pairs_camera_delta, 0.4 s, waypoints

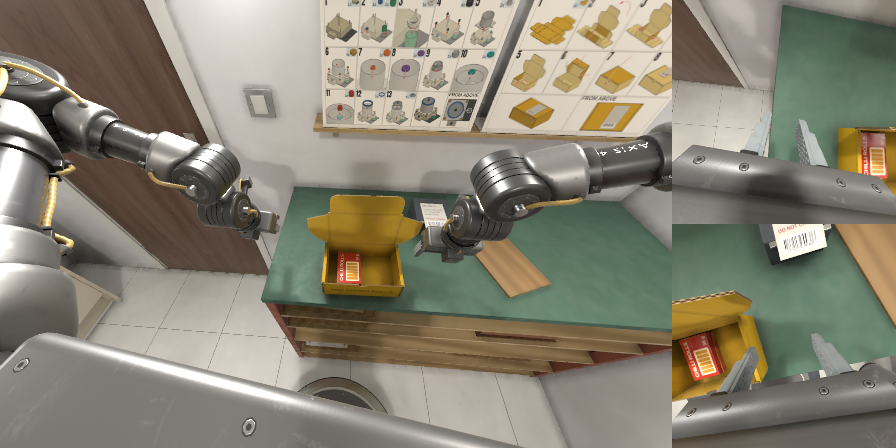R 253 76 579, 2 40 92, 100 8 -6, 75. L -190 8 635, 10 18 98, 98 14 -13, 35. Base. Camera 626, 0 -65 -76

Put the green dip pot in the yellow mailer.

R: position x=+85 y=-53 z=+43 rotation rx=+0.4 ry=+1.3 rz=+0.9 | L: position x=+0 y=+0 z=+0 | base forward=+0 left=+0 turn_left=+0.0
